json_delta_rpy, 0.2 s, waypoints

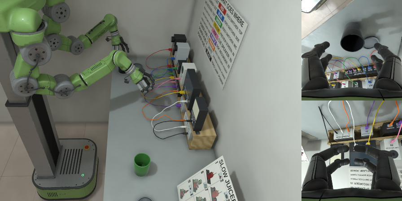R 602 -78 237, 75 -16 -64, 21 98 0, 10, tips 19 -13 130, 18 13 131, -18 13 131, -18 -13 130. L 429 408 139, 29 -17 -94, 50 86 0, 110, tips 18 63 147, 18 -63 147, -18 -63 147, -18 63 147. Base. Camera 442 -1076 1070, 12 73 -68, 99 -8 9

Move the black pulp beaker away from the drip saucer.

{"right": {"position": {"x": 0.5, "y": -0.1, "z": -0.2}, "rotation": {"roll": -0.4, "pitch": -0.1, "yaw": 0.1}, "thumb": {"thumb_x": 0.0, "thumb_y": 0.1, "thumb_z": 0.0}, "index": {"index_x": 0.0, "index_y": -0.1, "index_z": 0.1}, "middle": {"middle_x": 0.0, "middle_y": -0.6, "middle_z": -0.5}, "ring": {"ring_x": 0.0, "ring_y": -0.1, "ring_z": -0.1}}, "left": {"position": {"x": 9.3, "y": -2.8, "z": -49.5}, "rotation": {"roll": -0.8, "pitch": -1.7, "yaw": 0.4}, "thumb": {"thumb_x": 0.0, "thumb_y": -0.1, "thumb_z": 0.0}, "index": {"index_x": 0.0, "index_y": 0.1, "index_z": 0.0}, "middle": {"middle_x": 0.0, "middle_y": 0.1, "middle_z": 0.0}, "ring": {"ring_x": 0.0, "ring_y": -0.1, "ring_z": 0.0}}, "base": {"forward": 0.5, "left": 0.2, "turn_left": 0.0}}
